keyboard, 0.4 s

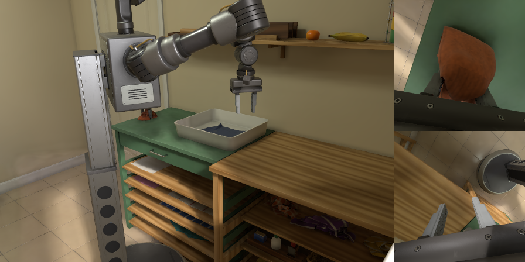R 173 372 1260, 0 100 0, -99 0 -12, 48. L -365 691 2245, 6 99 12, 87 1 -50, 49. Base. Camera 704, -1 34 94, 100 4 0

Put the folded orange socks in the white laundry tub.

L> x6
